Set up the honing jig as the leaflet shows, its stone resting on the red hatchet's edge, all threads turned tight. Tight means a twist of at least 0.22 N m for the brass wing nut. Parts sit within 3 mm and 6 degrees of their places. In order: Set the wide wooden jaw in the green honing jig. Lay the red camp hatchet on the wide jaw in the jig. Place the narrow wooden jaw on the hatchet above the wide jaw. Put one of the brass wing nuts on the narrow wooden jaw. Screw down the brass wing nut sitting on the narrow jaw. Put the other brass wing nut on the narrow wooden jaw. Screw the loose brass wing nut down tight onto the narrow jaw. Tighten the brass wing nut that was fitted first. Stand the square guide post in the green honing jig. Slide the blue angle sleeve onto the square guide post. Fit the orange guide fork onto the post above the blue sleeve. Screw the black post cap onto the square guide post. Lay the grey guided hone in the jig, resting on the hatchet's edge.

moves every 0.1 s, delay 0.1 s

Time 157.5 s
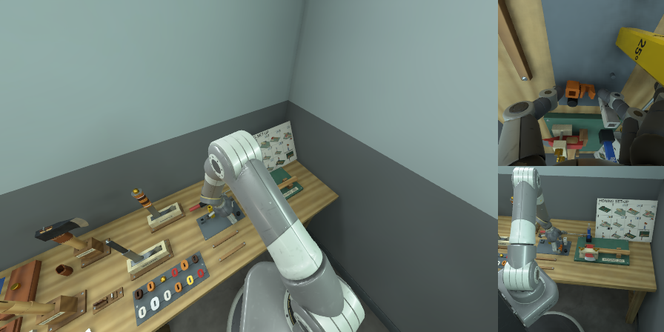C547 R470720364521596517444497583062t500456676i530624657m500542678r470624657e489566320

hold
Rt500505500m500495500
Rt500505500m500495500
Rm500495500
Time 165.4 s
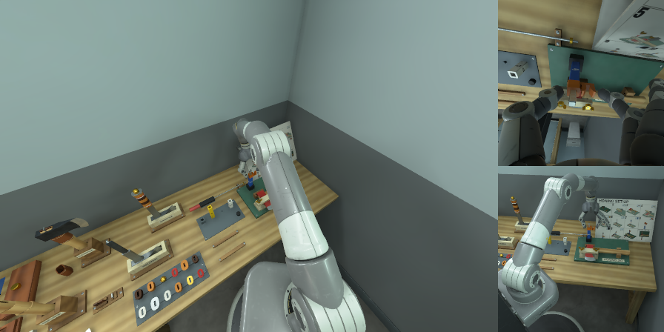C547 R501686414518596480578498562063t500456676i530620660m500542678r470621660e512580341

R503482484501490500500m500488500r500503498
R506491473501481501500t500507500m500494500
R506499467501474502500t500505499i500498502m500493498r500498502
R501502471501470502500t500505500i500500501m500496500r500499501
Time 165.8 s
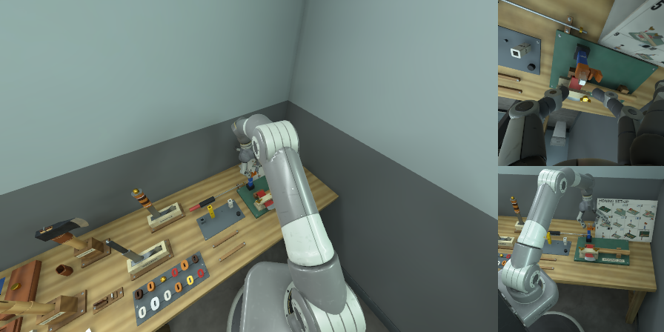C547 R503680406520597486563498578042t500466676i530625656m500531678r470625656e513568334

R495501477501468502500t500505499i500498502m500492498r500498501
R493500480500467503500t500503500i500500499m500499501r500501499
R493500481500467503500t500504499i500499501m500495499r500499500
R494500481500467503500t500508498i500498502m500489497r500494505
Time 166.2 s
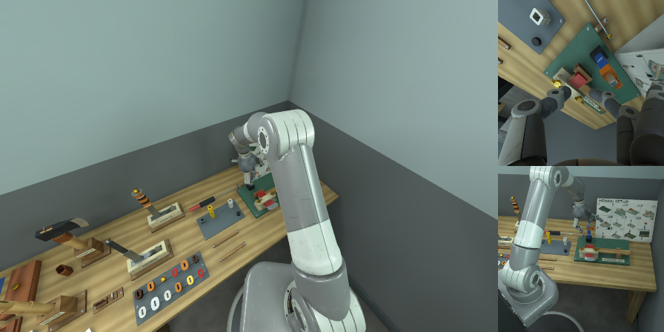C547 R501681396520598498517499598032t500470675i530621660m500526677r470623658e516555325

R494500481500467503500t500500501i500505496m500502501r500501499
R494500481500468503500i500503497
R495500481500468503500
R494500481499467502500i500503497
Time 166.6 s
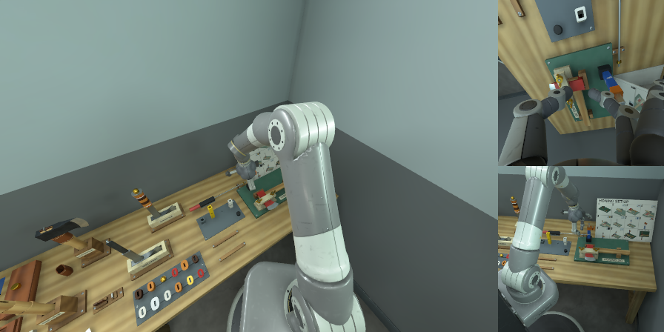C547 R498681388515599508467498594030t500472676i530622659m500525678r470623658e521547318

R494500482498467502500i500504496
R494501482498468503500
R494501483498468503500
R494504483497468502500e519499501
